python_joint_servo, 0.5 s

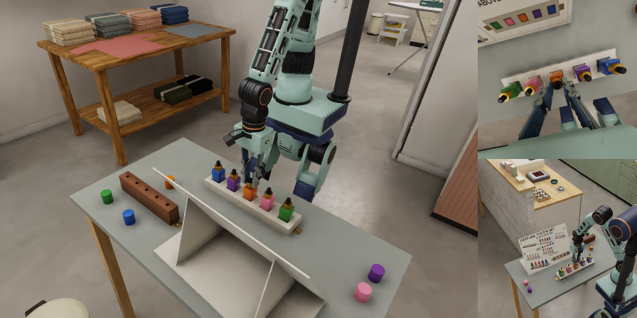R joints -34 27 -22 126 21 30 -4, 400 101 103, 0 0 -100, 1 -100 0, 23. Torso joints 410. Base. Camera 994 540 701, -63 -52 -58, -65 76 2
arm.servo_j([-0.595, 0.478, -0.380, 2.197, 0.359, 0.525, -0.069])
arm.gripper.move(0.023)
torso.move(0.410)
base.move(0.000, 0.000, 0.000)

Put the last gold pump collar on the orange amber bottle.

arm.servo_j([-0.575, 0.511, -0.358, 2.195, 0.379, 0.496, -0.087])
arm.gripper.move(0.012)
